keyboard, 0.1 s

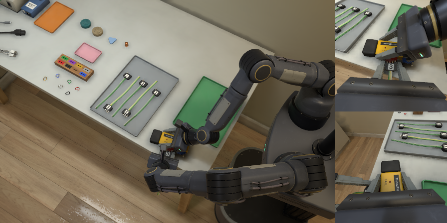R 38 1336 599, -71 67 23, 30 -1 95, 56. L 52 1333 532, 21 68 70, 96 0 -29, 34. Camera 1358, 3 88 48, 100 -4 0

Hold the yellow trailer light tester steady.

R> s1 x10 L> f1 w2 x34
